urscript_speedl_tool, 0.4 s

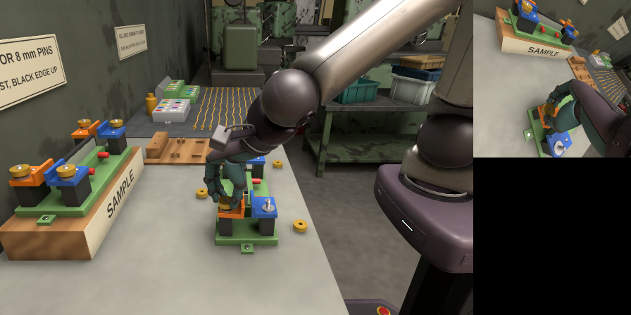R -16 309 456, 1 100 -1, -70 1 72, 22, tips 15 28 124, 24 65 125, 6 64 125, -10 43 56, -22 42 51. Base. Camera 408, 0 44 90, 100 -1 0

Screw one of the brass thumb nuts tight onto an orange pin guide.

speedl(in_tool([0.000, 0.001, 0.002, 0.00, 0.01, 2.22]), a=5)
rq_move(237)
set_thumb([0.000, 0.003, 0.000])
set_index([0.000, 0.000, 0.000])
set_middle([0.000, 0.004, 0.002])
set_ring([0.000, 0.000, 0.000])
set_little([0.000, 0.000, 0.000])
set_base([0.000, 0.000, 0.000])
